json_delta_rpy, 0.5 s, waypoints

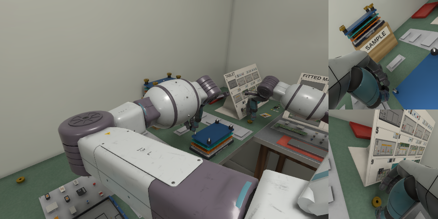R 612 -679 904, -1 0 -100, 64 -77 -1, 44, tips 21 26 153, 33 90 154, 9 90 154. L 675 -213 992, 0 0 -100, -96 27 0, 7, tips 21 -42 152, 35 -70 154, 9 -70 154. Base. Camera 151 390 1466, 69 -58 -44, -65 -76 -3

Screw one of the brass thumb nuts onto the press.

{"right": {"position": {"x": 0.0, "y": 0.6, "z": 0.2}, "thumb": {"thumb_x": 0.2, "thumb_y": -0.3, "thumb_z": -0.5}, "index": {"index_x": -0.2, "index_y": 0.8, "index_z": -0.1}, "middle": {"middle_x": 0.0, "middle_y": 0.7, "middle_z": -0.2}}, "left": {"position": {"x": -1.5, "y": -1.7, "z": -0.7}, "rotation": {"roll": -0.6, "pitch": 0.2, "yaw": -0.2}, "grip": 0.00, "thumb": {"thumb_x": 2.0, "thumb_y": -15.0, "thumb_z": -4.6}, "index": {"index_x": -2.3, "index_y": 8.9, "index_z": -3.1}, "middle": {"middle_x": -0.6, "middle_y": 5.9, "middle_z": -2.8}}, "base": {"forward": 0.0, "left": -0.1, "turn_left": 0.0}}
